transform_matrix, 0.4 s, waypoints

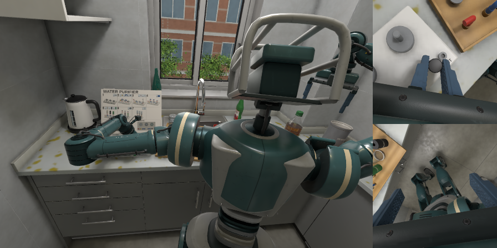R 280 -249 460, 0 0 -100, -47 -88 -1, 110. L 304 512 79, 43 -30 -85, -58 -81 0, 20. Base. Camera -428 116 686, 85 17 -50, 24 -97 7
right matrix: 0.882 -0.472 0.004 0.280 -0.472 -0.882 0.004 -0.249 0.001 -0.005 -1.000 0.460; gripper: 0.110
left matrix: 0.693 -0.581 0.426 0.304 -0.495 -0.814 -0.305 0.512 0.524 0.001 -0.852 0.079; gripper: 0.020
base: 0.000 0.000 0.000

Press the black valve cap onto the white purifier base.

right matrix: 0.882 -0.472 0.003 0.280 -0.472 -0.882 0.004 -0.248 0.001 -0.005 -1.000 0.459
left matrix: 0.681 -0.594 0.428 0.300 -0.509 -0.804 -0.308 0.517 0.527 -0.008 -0.850 0.068; gripper: 0.000
